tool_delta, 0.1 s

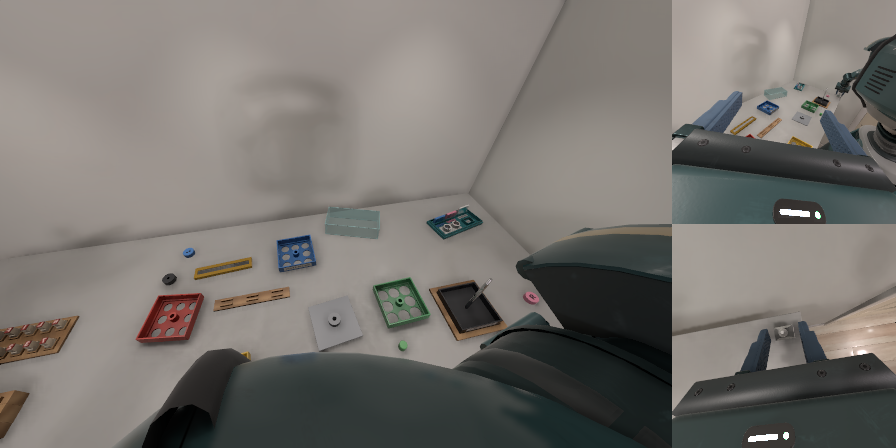R 569 502 211, 52 84 13, 23 0 -97, 40. L -422 205 40, 72 7 69, 69 7 -72, 110. Base. Head -25 45. Camera 536, 0 71 71, 100 0 0

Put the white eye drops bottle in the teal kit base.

R500499502 L500500500
